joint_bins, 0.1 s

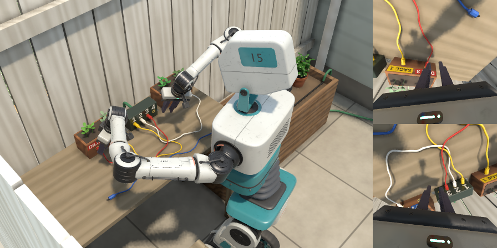R joints 107 25 -105 109 -104 78 -51, 502 -79 111, 42 -5 -90, 62 74 25, 26. L joints 107 45 -110 94 -100 71 -117, 593 267 111, 38 9 -92, -20 98 1, 26. Torso joints 362. Base. Camera -405 1078 1511, 40 -57 -71, -83 -55 -2

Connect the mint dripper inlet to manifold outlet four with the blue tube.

129 124 128 132 132 138 146 64 130 131 126 137 123 133 145 64 128 128 128 128
